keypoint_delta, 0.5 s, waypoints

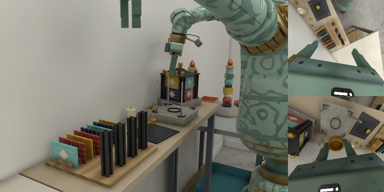R 115 179 1098, -15 99 1, -9 0 -100, 47. L -36 -9 731, 1 100 0, 30 0 -96, 110. Base. Camera 379, 0 25 97, 100 0 0

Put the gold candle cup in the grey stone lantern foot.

R514497491496501488507501508 L499501500 B500500500
